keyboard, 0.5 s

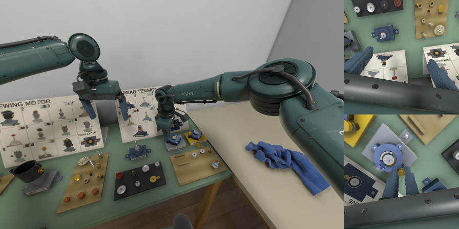R -22 377 391, 1 100 0, -28 0 -96, 14. L -223 226 337, 0 100 0, -100 0 7, 110. Base. Camera 438, 0 55 84, 100 0 0

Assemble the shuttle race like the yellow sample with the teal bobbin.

R> d1 f1 w1 z15
